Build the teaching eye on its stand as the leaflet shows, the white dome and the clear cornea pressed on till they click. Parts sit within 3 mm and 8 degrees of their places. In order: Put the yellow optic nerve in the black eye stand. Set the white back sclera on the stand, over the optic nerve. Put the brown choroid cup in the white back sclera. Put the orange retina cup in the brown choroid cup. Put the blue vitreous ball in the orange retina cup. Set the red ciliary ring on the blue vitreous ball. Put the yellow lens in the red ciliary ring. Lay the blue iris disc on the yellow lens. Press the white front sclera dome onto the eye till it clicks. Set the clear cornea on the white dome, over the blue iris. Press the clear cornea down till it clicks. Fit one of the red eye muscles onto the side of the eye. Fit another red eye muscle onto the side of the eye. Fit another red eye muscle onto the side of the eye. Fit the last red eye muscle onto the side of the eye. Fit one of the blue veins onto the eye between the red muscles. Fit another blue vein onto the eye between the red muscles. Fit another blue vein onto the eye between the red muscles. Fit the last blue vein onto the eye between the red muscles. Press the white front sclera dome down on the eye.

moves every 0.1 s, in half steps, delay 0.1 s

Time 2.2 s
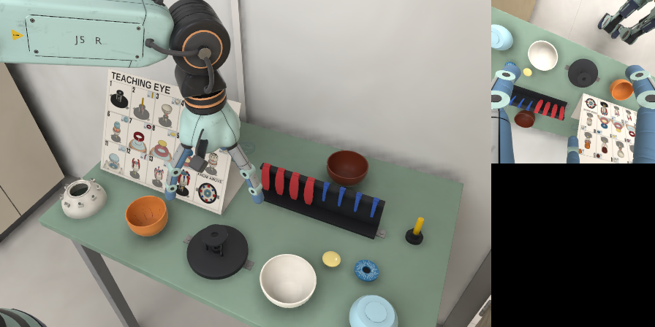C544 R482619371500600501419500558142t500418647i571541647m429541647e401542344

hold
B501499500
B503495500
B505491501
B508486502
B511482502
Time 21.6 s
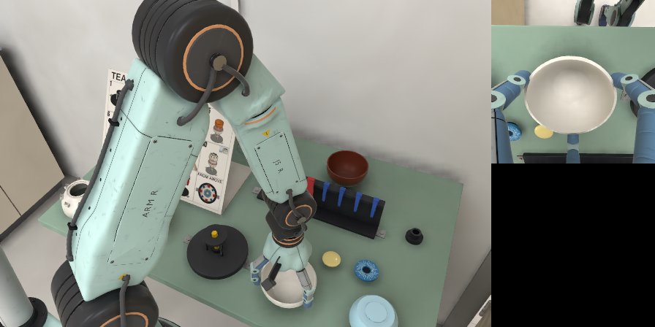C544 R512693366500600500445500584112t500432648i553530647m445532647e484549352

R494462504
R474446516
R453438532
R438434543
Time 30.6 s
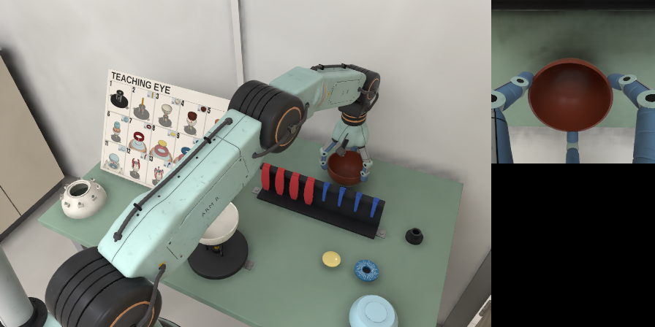C544 R558692451500600500446501584105t500435648i551528647m448529647e504603389

R471416481
R461406474500502500500
R454406471
R443420463499502502500
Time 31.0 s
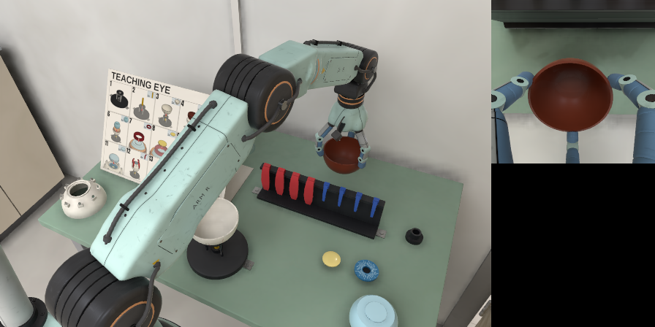C544 R553675448501600500447500585105t500435648i551528647m448529647e499586384

R429440454499502502500
R418460449499504502500
R414476444
R410484442499502502500
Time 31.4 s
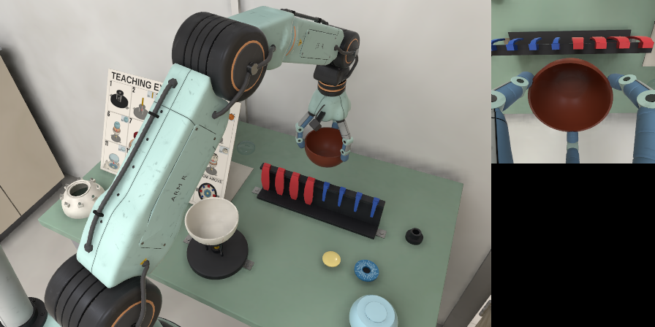C544 R538661438501600500448500586105t500435648i551528647m448529647e488565375

R409488441499504502500
R409490440
R409488440499504502500
R410488442
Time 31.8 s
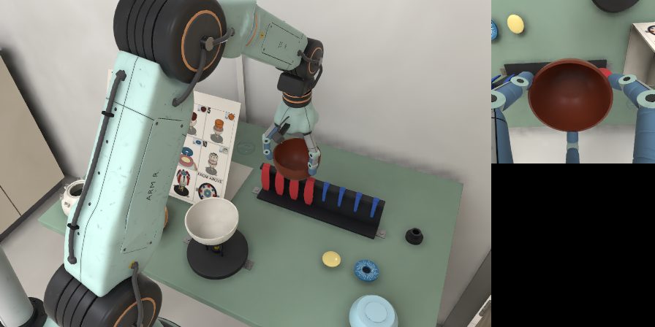C544 R518658425501600501450500587105t500435648i551528647m448529647e475551364

R410490442497502501500
R412492443497504501500
R410494442
R410498442499502502500
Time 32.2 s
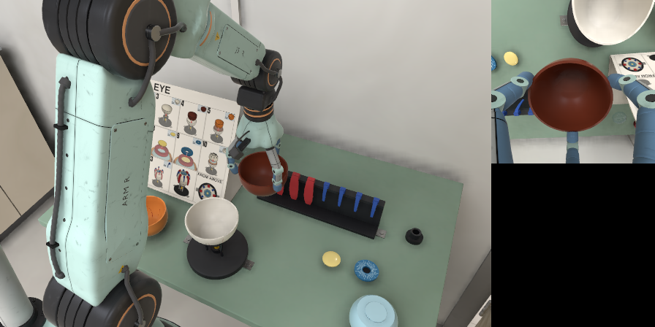C544 R498656412501600500453500588105t500435648i551528647m448529647e463541351

R412500443
R416504445499502502500
R427512453
R450528466499502502500
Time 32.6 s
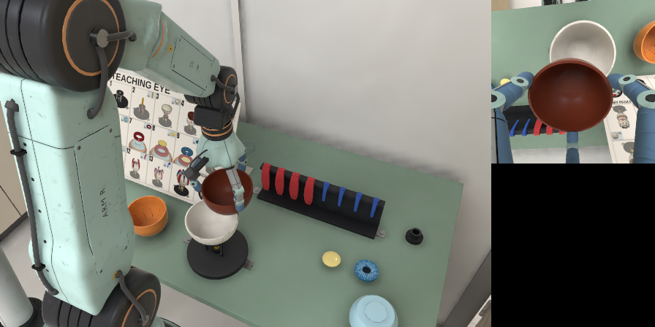C544 R479656399501600500454500589105t500435648i551528647m448529647e455537338

R473542482
R489544495
R498536499
R500520500
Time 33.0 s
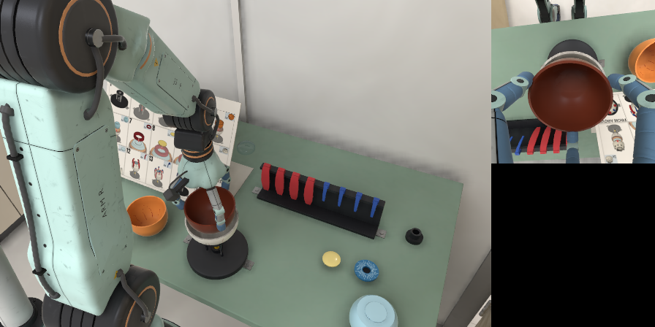C544 R472664394500600500455500589105t500435648i551528647m448529647e454537339

R500506500
hold
R500500500
hold
R500504500
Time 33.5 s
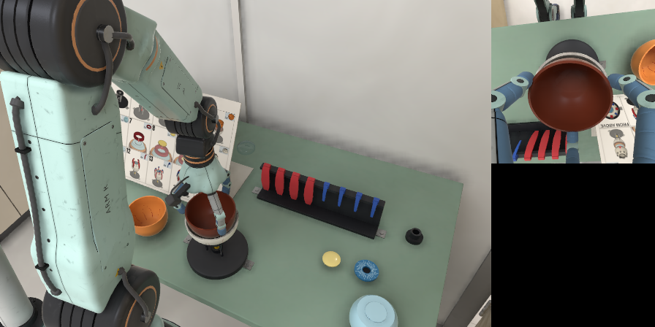C544 R472667394500600500455500589105t500435648i551528647m448529647e455537341

R497508501498500499500
R497508501
R500508500i490495500m510497500
R501510498
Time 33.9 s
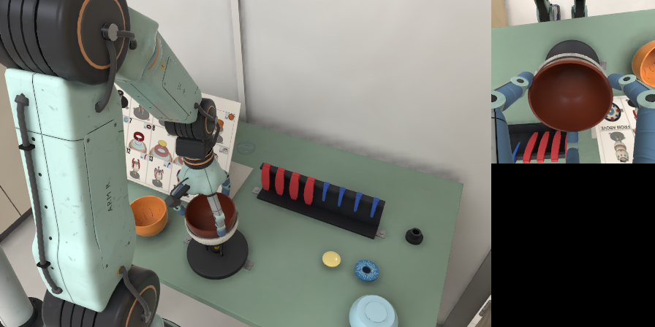C544 R471669394501600499455501589105t500435648i551528647m448529647e456538343

R500510500
R500508500
R500508500t500505500i492496500m508497500
R500506500t500502500i497499500m503499500
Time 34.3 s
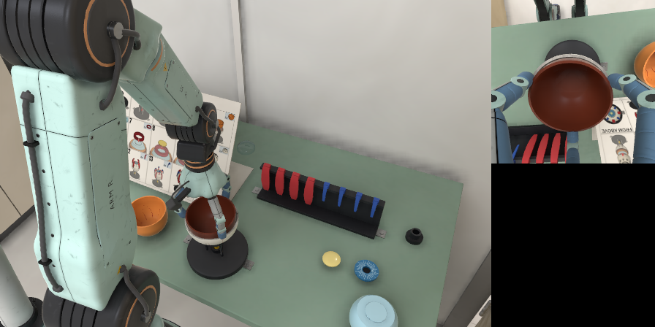C544 R471671394501600499455501589105t500435648i551528647m449529647e456538345

Rt500499500i501500500m499500500
Rt500496500i503501500m497502500
Rt500495500i504502500m496503500
Rt500495500i507505500m494504500
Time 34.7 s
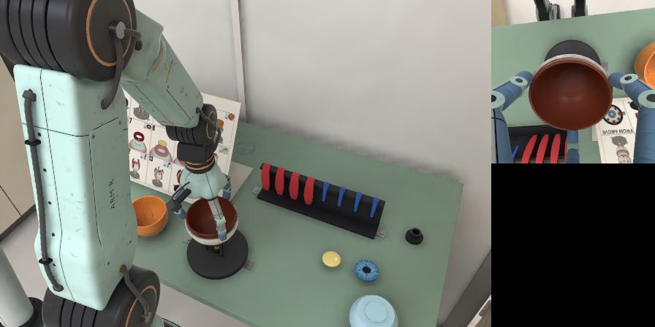C544 R471671394501600499455501589110t500433647i553529647m446530647e457539345

Rt500499500i505504500
hold
Rt500502499
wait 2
R500482500i500501500
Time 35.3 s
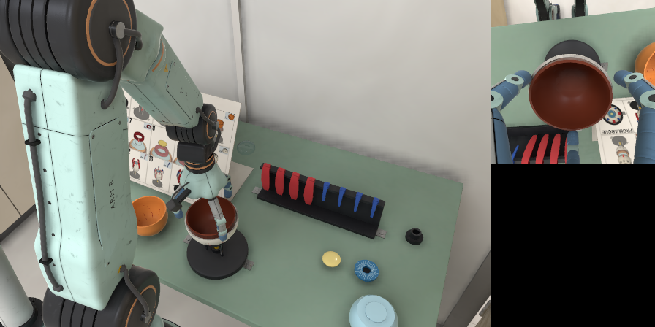C544 R471671394501600499455501589120t500432647i559533647m441534647e457538345

R497468501
R482468509
R462476519500498500500i501501499
R435486533500494500500
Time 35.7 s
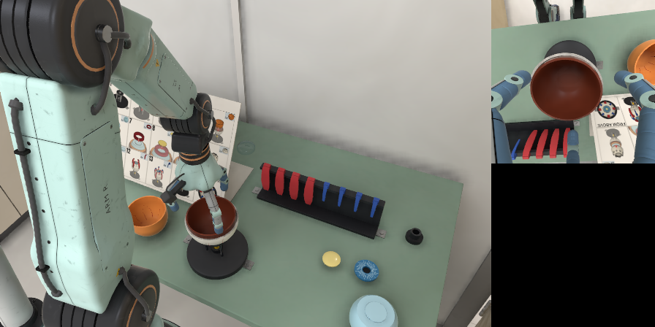C544 R469665395501600499455501589120t500432646i558534647m441534647e455537341

R412496543500494500500
R398508548501492503500
R393520550501492503500
R398540548501492503500
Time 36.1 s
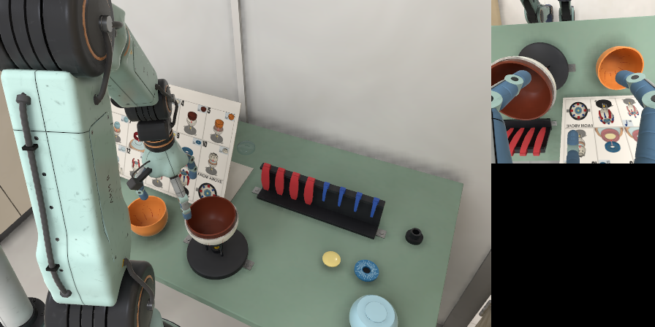C544 R449665404501600499450501587121t500432646i559534646m441534647e452538345

R409556544501492503500
R421562537501494503500
R439556528
R465546516504498502500
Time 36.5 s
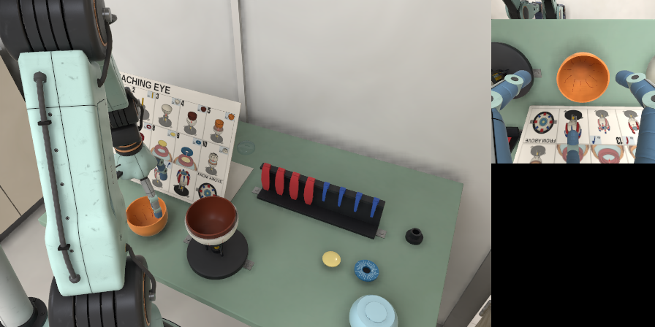C544 R430677413501600499446501584121t500432646i559535646m441534647e446544362

R488536507
R497520501
hold
hold
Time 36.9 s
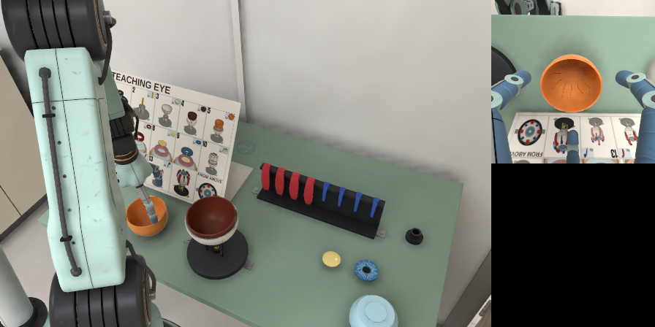C544 R427683415500600500446500584121t500432646i559535646m441534647e443548369

R499514497
R499528497
R499534497
R500534500
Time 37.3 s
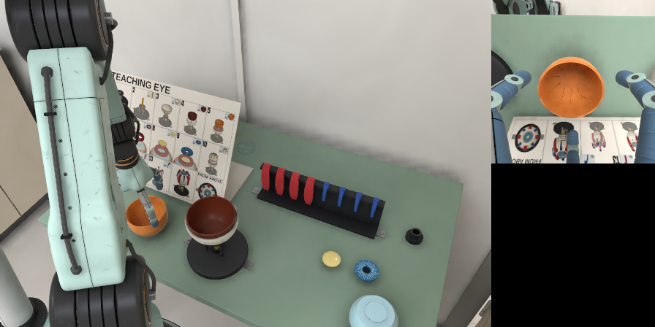C544 R427687414500600500446500584121t500432646i559535646m441534647e442549371

R500526500
R500516500
R500508500
hold
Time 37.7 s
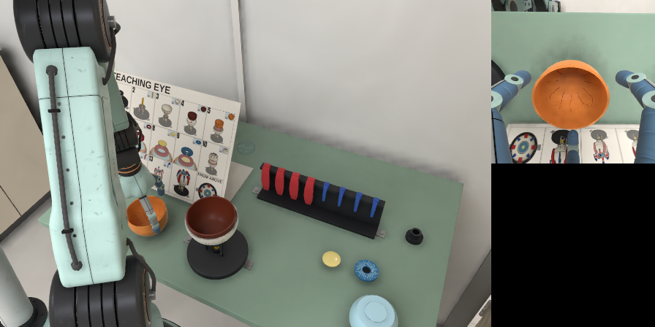C544 R427692414500600500446500584121t500432646i559535646m441534647e442552376

hold
Rt500506500i494496500m504498499
Rt500513500i489493500m509495499
Ri489493500m510495499
Rt500507500i489494500m511494500
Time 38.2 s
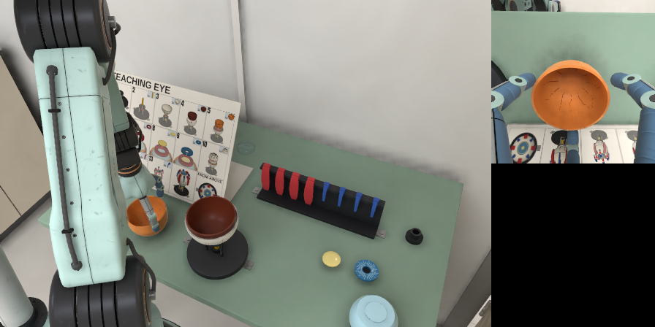C544 R427692414500600500446500584104t500440647i552530646m447530646e441553376

Rt500504500i495497500m505497500
Rt500494501m504498501
Rt500498501i492496501m508495501
Rt500503501i487493500m513493500
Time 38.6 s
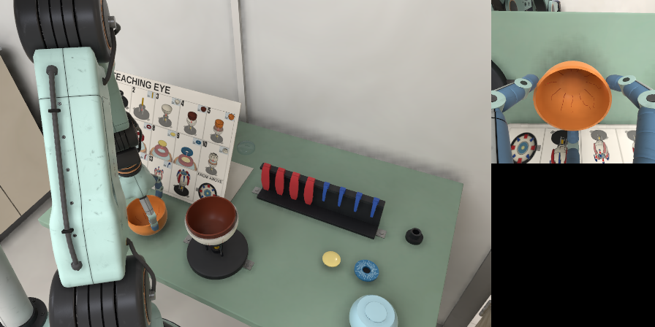C544 R427692414500600500446500584099t500440647i548527646m451528646e441553376

Rt500506500m512493499
hold
Rm512495499
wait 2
R500482500
R504460497
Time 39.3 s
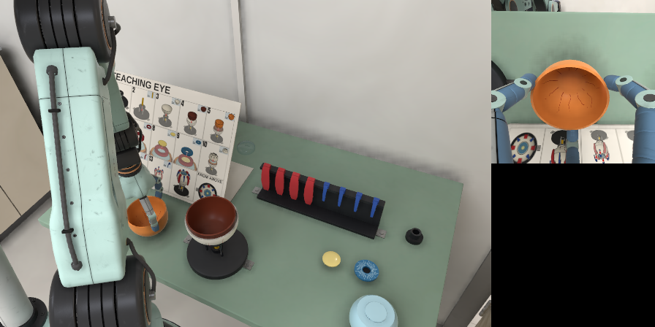C544 R427692414500600500446500584096t500440647i547525647m452526647e442553376

R518438491
R534420486
R543410481
R546410478
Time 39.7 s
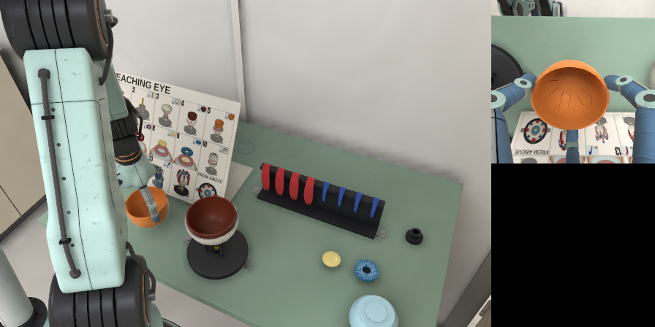C544 R431679413500600501446499584096t500440647i547525647m453526647e445545364

R549412477498500499500
R554414476
R566430470
R578448465
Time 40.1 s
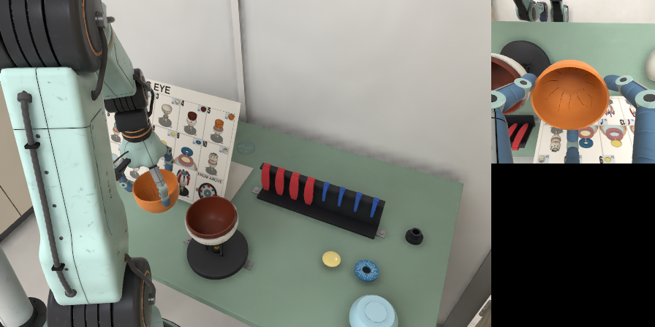C544 R442659407500600501445499584096t500440647i547525647m453526646e451538344

R588470461
R592490458
R584508461
R572520467
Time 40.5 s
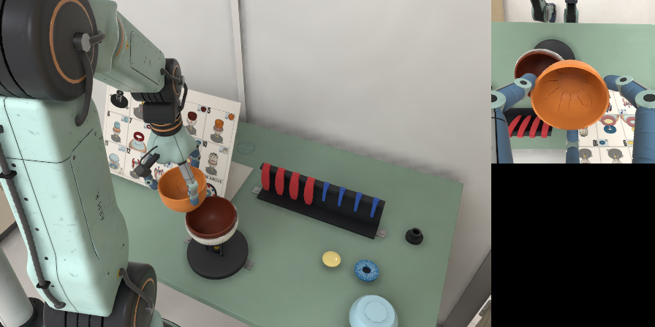C544 R460652399499600501445499584096t500440647i547525647m453526646e452535331

R548538479
R522552491
R508550497
R503538499
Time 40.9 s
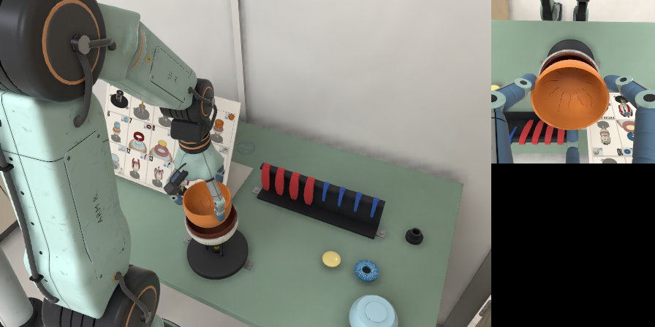C544 R471659394499600500445499584096t500440647i547525647m453526646e453536335

R501520498i488496499m511495500
R498506499
hold
R500500500
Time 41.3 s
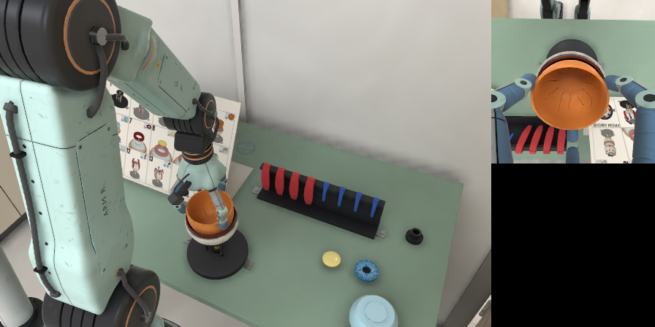C544 R471665394500600500445500584096t500440647i546525647m452526647e454537339

hold
R500502500
R500506500
R500508500502500501500
R500510500
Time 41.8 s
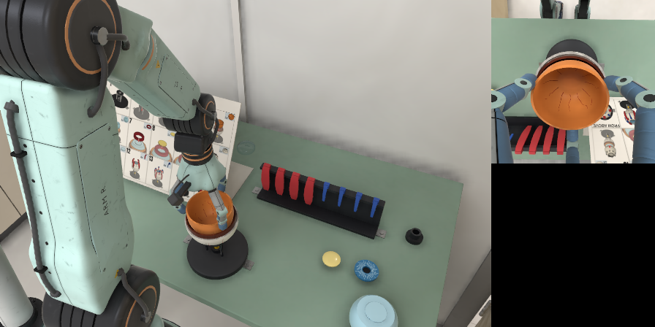C544 R471665394500600500445500584096t500440647i546526647m452526647e455537340

R500510500
R500508500
R499508497
R499510497t500504501i492497500m509496500
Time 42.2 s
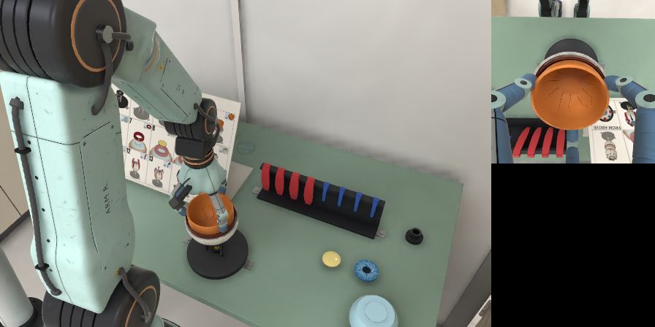C544 R471667394500600501446499584096t500440647i546526647m452526647e455537341

R500506500t500501500i497499500m503499500
Rt500499500i501501500m499501500
Rt500497500i503502500m497502500
Rt500495500i504502500m496502500
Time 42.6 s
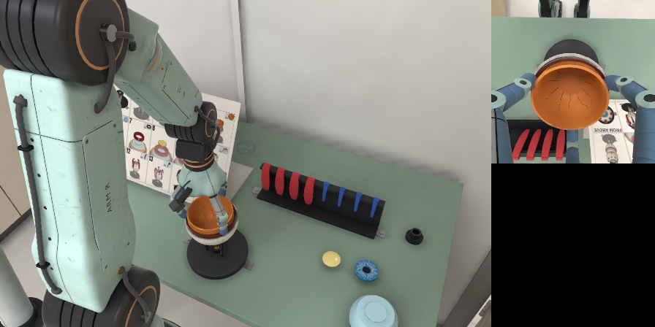C544 R471669394500600501446499584098t500439647i547526647m451527647e456538342

Ri507505500m494504500
Rt500500499m496503500
hold
Ri501501500
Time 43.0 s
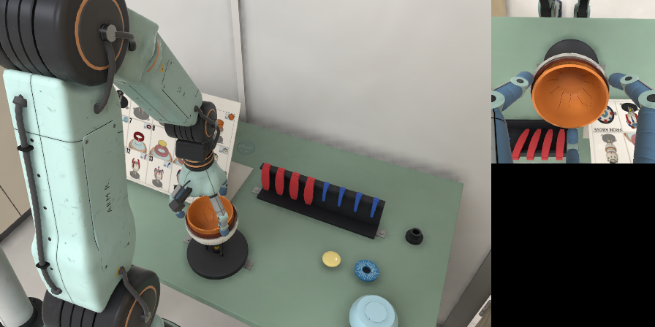C544 R471669394500600501446499584110t500435647i554530647m446530647e456538342

Rt500501500
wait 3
R500482500
R504466497t500501500i499500500m501500500
R520468487t500505500i494497500m506497500
